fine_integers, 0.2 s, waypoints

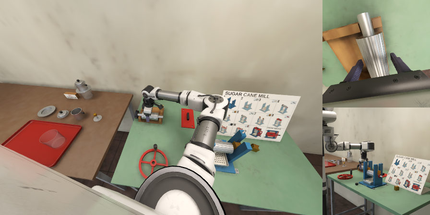R 688 269 44, -1 7 -100, -98 -19 0, 79. Base. Camera 245 25 670, 64 22 -73, 32 -95 0
68783,26850,4423,-23931,19670,840,7863,0,0,0

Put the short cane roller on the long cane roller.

68741,26787,4421,-23928,19670,839,3863,11,-16,0
